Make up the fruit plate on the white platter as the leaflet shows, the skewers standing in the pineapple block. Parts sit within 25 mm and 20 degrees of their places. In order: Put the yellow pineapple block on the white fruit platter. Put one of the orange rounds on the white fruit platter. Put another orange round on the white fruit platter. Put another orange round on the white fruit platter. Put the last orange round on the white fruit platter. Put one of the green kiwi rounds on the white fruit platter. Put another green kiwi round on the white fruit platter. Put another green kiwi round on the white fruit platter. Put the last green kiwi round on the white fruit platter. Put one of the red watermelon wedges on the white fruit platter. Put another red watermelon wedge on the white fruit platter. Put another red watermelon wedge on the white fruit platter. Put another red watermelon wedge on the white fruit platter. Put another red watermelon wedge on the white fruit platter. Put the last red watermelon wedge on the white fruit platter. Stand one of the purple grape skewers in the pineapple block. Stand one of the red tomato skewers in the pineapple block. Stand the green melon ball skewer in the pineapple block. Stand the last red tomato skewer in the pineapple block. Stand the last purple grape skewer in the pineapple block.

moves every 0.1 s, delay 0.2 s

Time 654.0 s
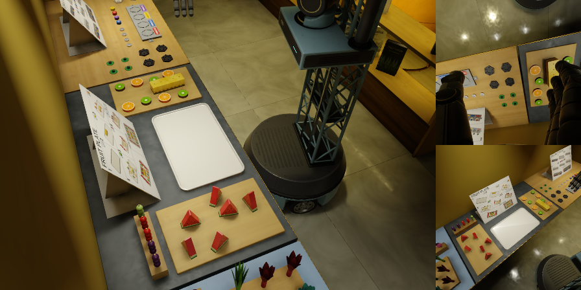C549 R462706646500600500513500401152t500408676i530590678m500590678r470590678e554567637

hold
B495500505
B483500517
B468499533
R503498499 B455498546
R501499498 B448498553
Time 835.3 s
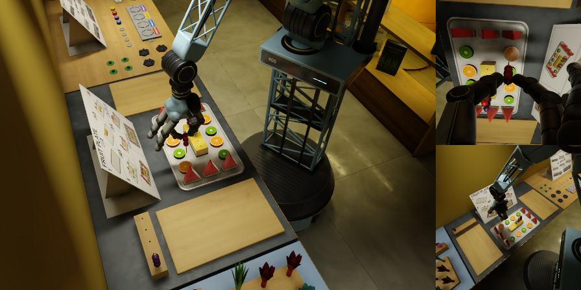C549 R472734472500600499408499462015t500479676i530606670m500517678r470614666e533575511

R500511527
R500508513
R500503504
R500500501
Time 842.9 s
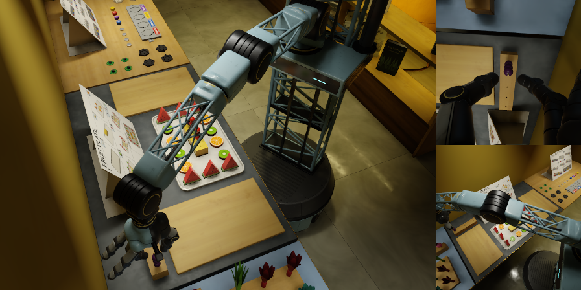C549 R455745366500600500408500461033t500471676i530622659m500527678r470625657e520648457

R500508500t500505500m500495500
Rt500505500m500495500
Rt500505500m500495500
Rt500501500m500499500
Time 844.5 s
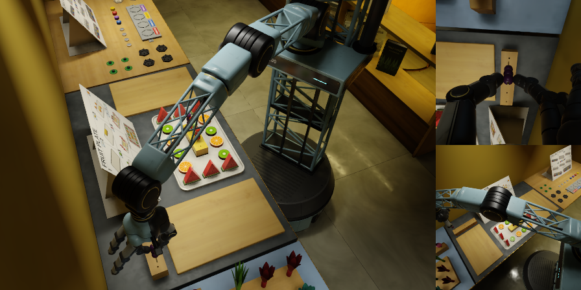C549 R455738368500600500408500461015t500479676i530611668m500518678r470607670e521643458

R507493541
R508494546i500498501
R509496552
R510497558
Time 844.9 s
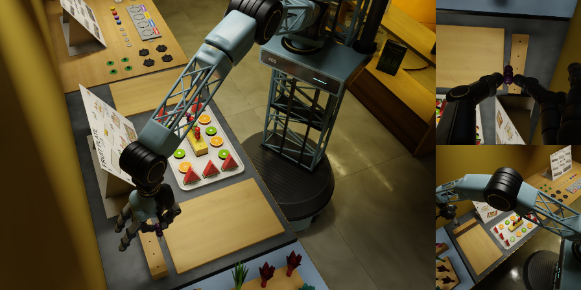C549 R458734383500600500408499461015t500479676i530608670m500518678r470606671e524622466

R511498561
R511498563
R511499563
R510499563
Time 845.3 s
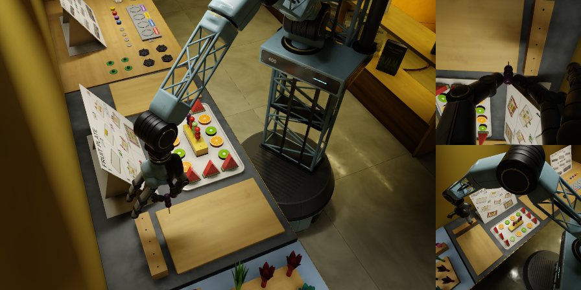C549 R463734409499600499408499461015t500479676i530606671m500518678r470605671e528602478

R510499563
R511499562
R511499562
R511500563
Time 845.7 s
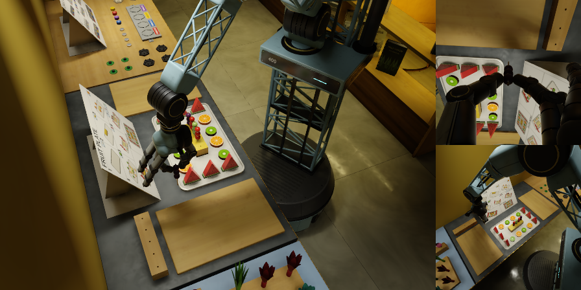C549 R467733436499600499408499461015t500479676i530605671m500518678r470605671e531587492

R511501563
R510503561
R510505557
R508508545
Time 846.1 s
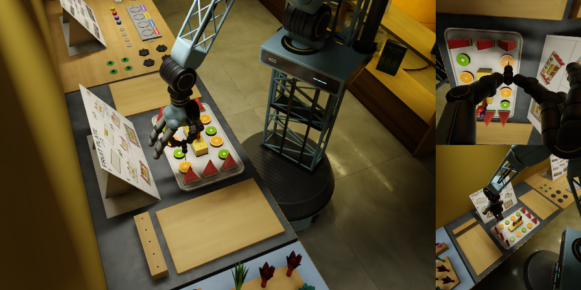C549 R472734464499600499408499461015t500479676i530605671m500518678r470605671e533577506

R505510530
R502509515
R501504505
hold
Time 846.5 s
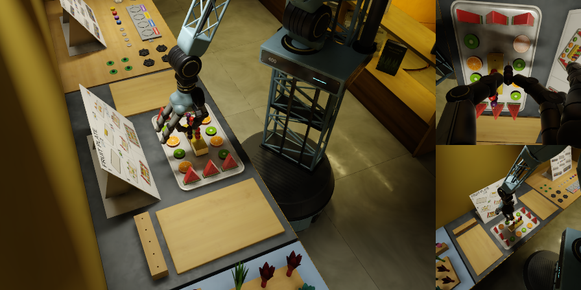C549 R475737481500600499408499461015t500479676i530605671m500518678r470605671e532573515

hold
R509501504501501500500
R519503508502501500500
R522503508
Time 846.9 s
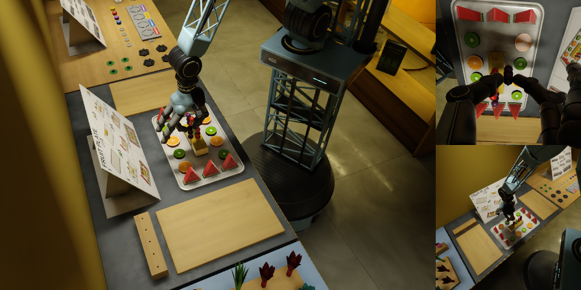C549 R476738482500600500408500461015t500479676i530605671m500518678r470605671e532573515

R518503506
R509503503
R502502501
R500501500
